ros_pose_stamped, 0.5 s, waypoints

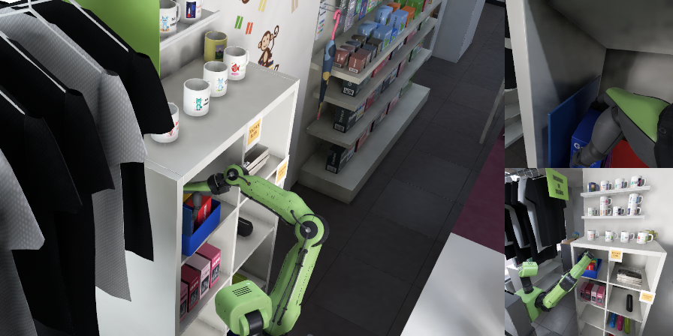R 477 -282 1283, 15 50 -85, 96 14 25, 75, tips 15 0 124, 20 91 125, 4 89 126, -13 86 122. Camera -351 883 2550, 36 -71 -60, -86 -51 9
pose: {position: {x: 0.4767, y: -0.2815, z: 1.2828}, orientation: {x: -0.606, y: -0.747, z: -0.253, w: 0.104}}
gripper: {position: 0.0746}
thumb: {thumb_x: 0.0152, thumb_y: 0.0003, thumb_z: 0.1243}
index: {index_x: 0.0204, index_y: 0.0908, index_z: 0.1251}
middle: {middle_x: 0.0039, middle_y: 0.0890, middle_z: 0.1255}
ring: {ring_x: -0.0126, ring_y: 0.0865, ring_z: 0.1215}

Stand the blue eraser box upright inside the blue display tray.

pose: {position: {x: 0.4802, y: -0.2808, z: 1.2688}, orientation: {x: -0.608, y: -0.748, z: -0.238, w: 0.119}}
gripper: {position: 0.0598}
thumb: {thumb_x: 0.0164, thumb_y: 0.0228, thumb_z: 0.1234}
index: {index_x: 0.0202, index_y: 0.0754, index_z: 0.1247}
middle: {middle_x: 0.0039, middle_y: 0.0855, middle_z: 0.1255}
ring: {ring_x: -0.0123, ring_y: 0.0835, ring_z: 0.1214}
